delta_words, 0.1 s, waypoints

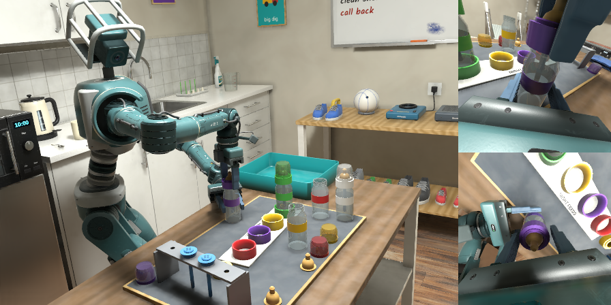R -34 477 1256, -2 100 -2, 46 -1 -89, 62. L -33 561 1250, 25 19 -95, -97 -1 -26, 51. Base. Camera 1421, -2 29 96, 100 8 0

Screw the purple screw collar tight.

R tipaway 1 tipright 1 close 13 L right 0 ccw 1 close 5 B500500500
